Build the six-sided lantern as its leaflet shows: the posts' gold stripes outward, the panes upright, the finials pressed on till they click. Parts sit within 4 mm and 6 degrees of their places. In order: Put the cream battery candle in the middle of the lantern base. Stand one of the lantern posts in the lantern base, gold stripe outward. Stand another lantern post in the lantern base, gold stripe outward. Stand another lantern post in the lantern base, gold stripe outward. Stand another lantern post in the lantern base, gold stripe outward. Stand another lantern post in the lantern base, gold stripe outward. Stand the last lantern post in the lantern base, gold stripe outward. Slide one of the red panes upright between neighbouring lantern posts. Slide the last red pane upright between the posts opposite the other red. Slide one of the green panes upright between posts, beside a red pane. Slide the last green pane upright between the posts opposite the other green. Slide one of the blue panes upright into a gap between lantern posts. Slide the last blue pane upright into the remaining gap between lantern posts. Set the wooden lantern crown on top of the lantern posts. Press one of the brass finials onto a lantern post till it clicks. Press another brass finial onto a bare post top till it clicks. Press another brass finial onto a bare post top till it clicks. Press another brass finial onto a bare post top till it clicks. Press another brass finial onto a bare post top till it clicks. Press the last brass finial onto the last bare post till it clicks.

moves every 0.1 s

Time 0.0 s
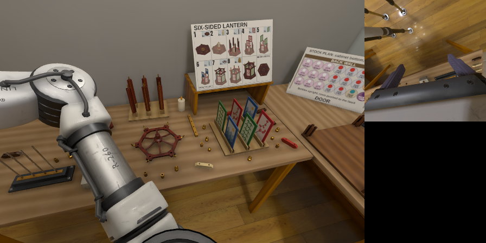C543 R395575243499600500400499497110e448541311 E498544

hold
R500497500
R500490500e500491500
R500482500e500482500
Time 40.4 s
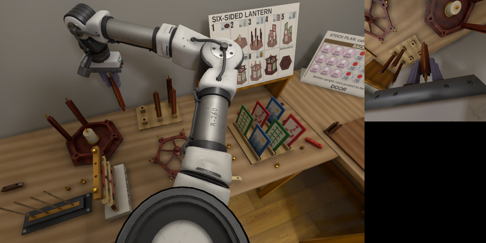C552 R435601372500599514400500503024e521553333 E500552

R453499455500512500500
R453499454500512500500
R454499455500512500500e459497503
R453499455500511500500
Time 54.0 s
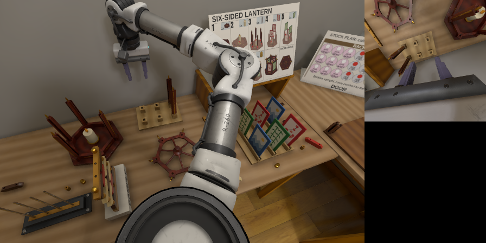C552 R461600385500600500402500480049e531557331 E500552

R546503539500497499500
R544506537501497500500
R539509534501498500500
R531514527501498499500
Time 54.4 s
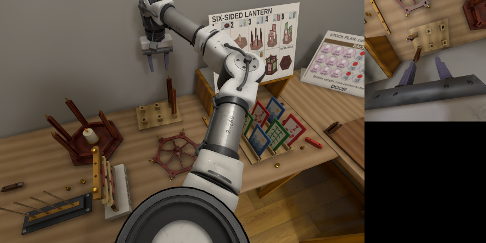C552 R480602401500600500403500476049e534559330 E500552

R522517520
R512517511500499500500
R505514504
R501509501
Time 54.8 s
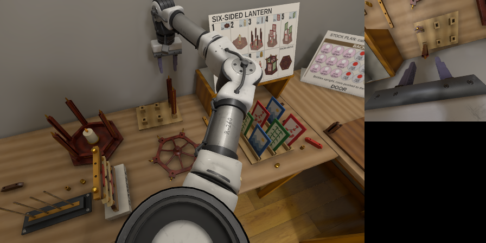C552 R486609406500600500403500474049e534562331 E500552

hold
hold
hold
hold
R499508499
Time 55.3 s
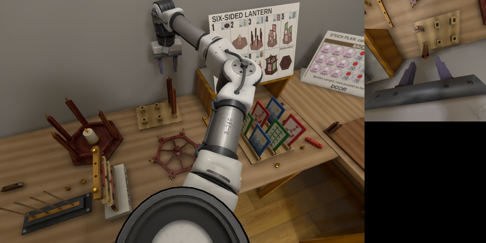C552 R487609406500600500403500474049e534563331 E500552

R499517499
R500525500
R501528500501500500500
R501529500
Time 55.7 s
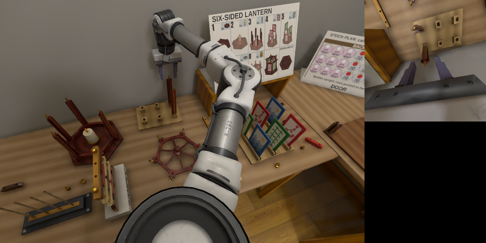C552 R486619406500600500403500474049e535567330 E500552

R500527500
R500520500
R500514500
R500507500
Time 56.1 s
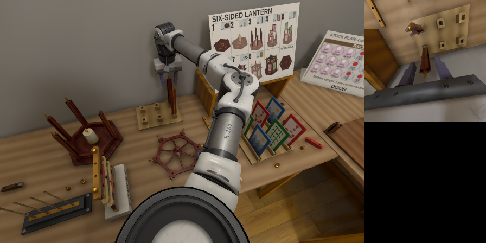C552 R486628406500600501403500474049e536571330 E500552

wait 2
R500499500500500500460
R500499500500500500460
R500500500500500500460
hold
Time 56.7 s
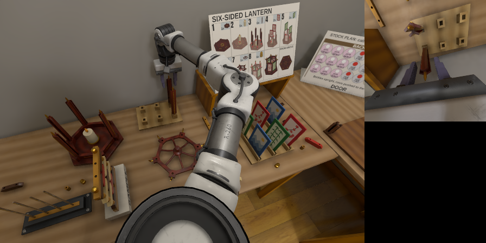C552 R486628406500600501403500474037e536572330 E500552

R500500500500500500463
hold
R500498500
R500489500
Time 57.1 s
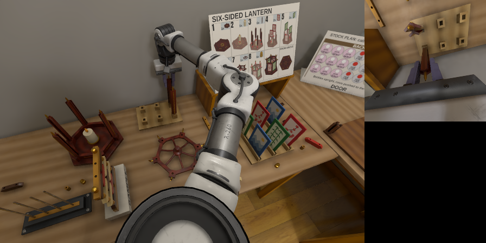C552 R486628406500600501403500474024e536572330 E500552

R500479500
R500471500500501500500
R496468499
R481468492500505500500
